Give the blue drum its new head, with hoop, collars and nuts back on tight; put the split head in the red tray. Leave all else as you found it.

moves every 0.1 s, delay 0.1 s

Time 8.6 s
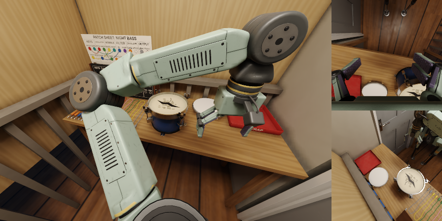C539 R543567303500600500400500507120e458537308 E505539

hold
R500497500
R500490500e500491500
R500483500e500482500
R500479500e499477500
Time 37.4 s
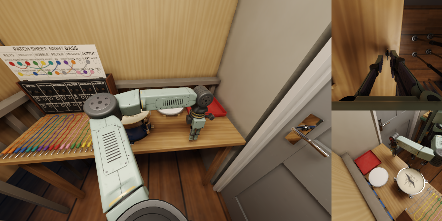C539 R535617345500600500509500400021e448556315 E484539

R460462529
R457463532
R456463532
R456464532
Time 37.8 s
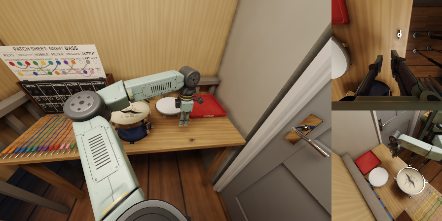C539 R519601357500600500509500400021e442552309 E484539

R455465533
R454470534
R452476536
R450486537
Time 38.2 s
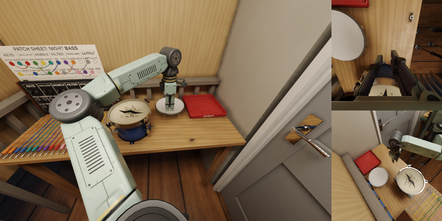C539 R497586372501600499509499400021e441549306 E484539

R449493538
R449498538
R454500535
R467502525
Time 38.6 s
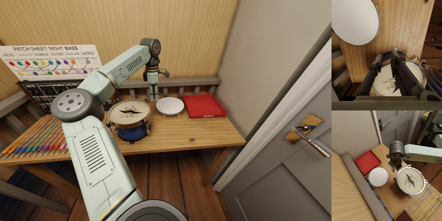C539 R479584385501600499509499400021e443550308 E484539

R478501517
R490501509
hold
hold
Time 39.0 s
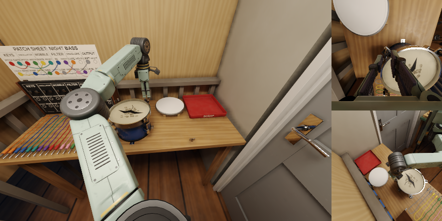C539 R471584391500600499509499400021e444550310 E484539

hold
R500506500
R500511500
R500514500500499500500
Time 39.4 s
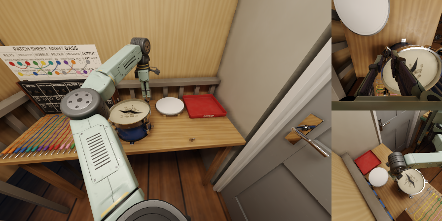C539 R471586391500600500509500400021e444551310 E484539

R500512500500499500479
R500508500
hold
hold
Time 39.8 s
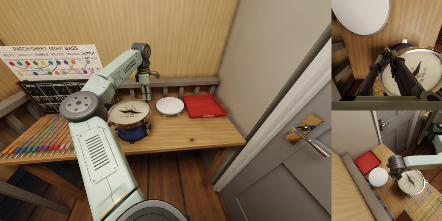C539 R471590391500600500510500401008e442553309 E484539

R500500500500496500500
R500500500501477500500
R500500500501457500500
R500500500500445500500
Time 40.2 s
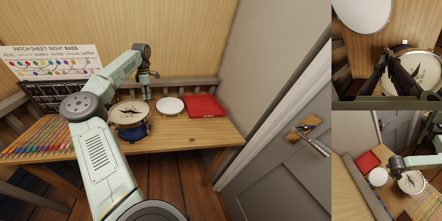C539 R471590391500600501530501405004e442552309 E484539

R500500500500442500500
R500500500500442500500
R500500500500445500514
R500500500500466500500
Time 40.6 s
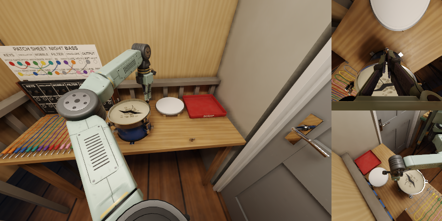C539 R471590391500600500590500456004e443550308 E484539

R500500500500486500500
hold
hold
R500497500
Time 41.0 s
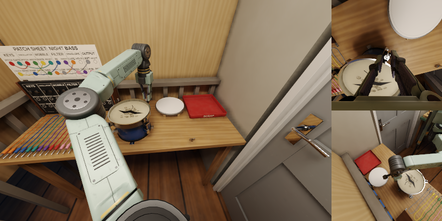C539 R471590391500600500597500476020e443549308 E484539

R500494500
R500492500
R500493500
R500496500
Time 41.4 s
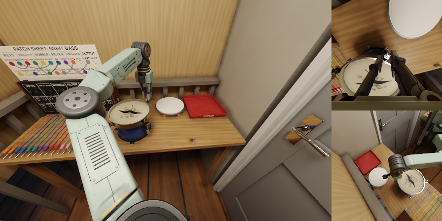C539 R471588391500600500597500476020e444548308 E484539

hold
hold
R489500506500500500480
R481501511
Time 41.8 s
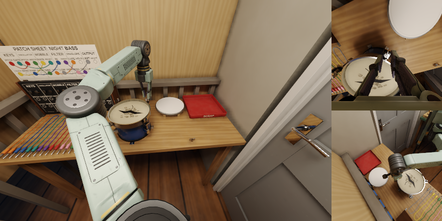C539 R470587392500600500597500475019e444548308 E484539

R484507509
R494511500
R494508481501503500500
R494503465501506500500
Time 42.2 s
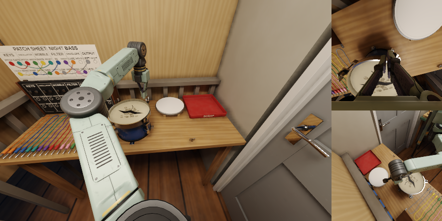C539 R466590393500600500597500475000e441550307 E484539

R509499470500507500500
R529499487499507500500
R538499509499507500500
R532499524500507500500
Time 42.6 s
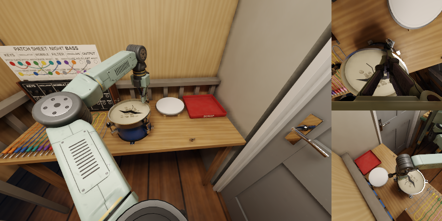C539 R471590384500600500594500466000e439548304 E484539

R516499535500508500500
R500501538500507500500
R484501530500507500500
R474500517501507500500
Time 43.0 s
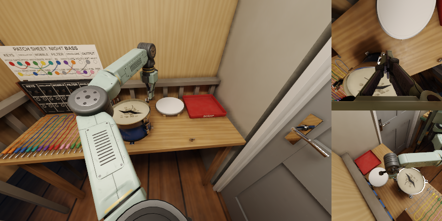C539 R476590398500600499590500457000e451551315 E484539

R475499498501507500500
R480500482501507500500
R479500468500507500500
R479500461500507500500
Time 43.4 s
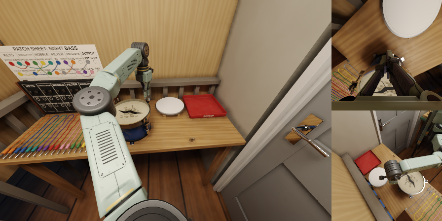C539 R467590396500600500585500448000e443550309 E484539

R500499467500507500500
R524499479499507500500
R539499497499508500500
R540499513499508500500
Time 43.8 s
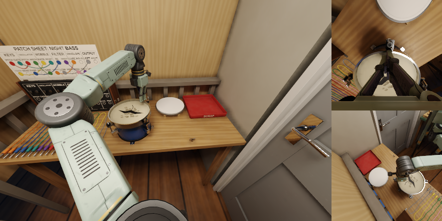C539 R469590385500600500580501440000e438549303 E484539

R526500529500507500500
R511501536500507499500
R493502533500507499500
R481501524500507500500
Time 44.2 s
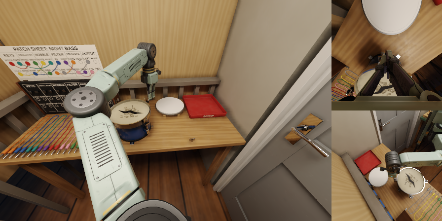C539 R478589396500600500573500431000e450551314 E484539

R476500506501507501500
R475499489501507501500
R470499475501507500500
R467499469500507500500
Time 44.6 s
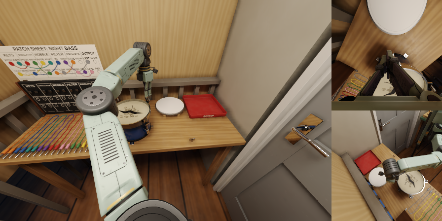C539 R469589397500600500566500425000e445551310 E484539

R489500468500507500500
R517500473500507500500
R537500486499508500500
R540499501499508500500
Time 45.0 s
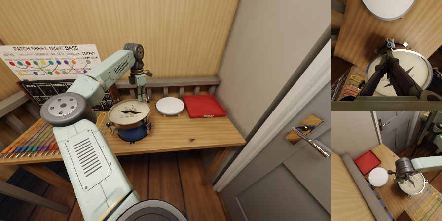C539 R469589385500600501557501418000e437550303 E484539

R534500520499508500500
R521500531500507500500
R504500534500507499500
R489500529500507499500
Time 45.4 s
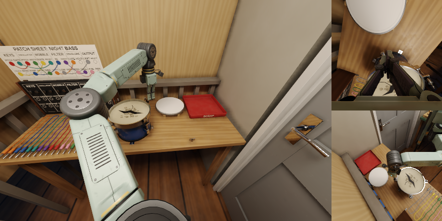C539 R479589394500600500549500413000e449551313 E484539

R479500513501507500500
R473500496501507501500
R464500485501507501500
R460500480500507500500
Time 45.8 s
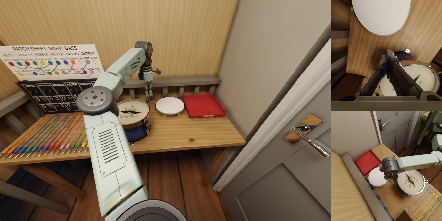C539 R470589397500600500539500408000e446552312 E484539

R481500473500507500500
R508500469500507500500
R530499477500507500500
R538499491499507500500
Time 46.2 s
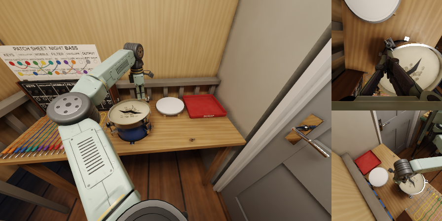C539 R466589387500600501530501405000e437551303 E484539

R538500510499507500500
R530501524499507500500
R514500531500507499500
R499500531500507499500
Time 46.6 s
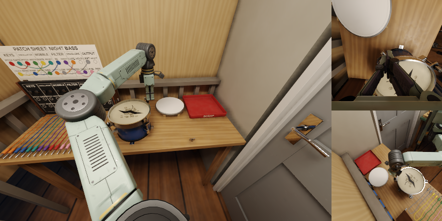C539 R479589392500600500520500402000e447551312 E484539

R483500518501507500500
R476499505501510501500
R481494498501521500500
R491489497500534500520
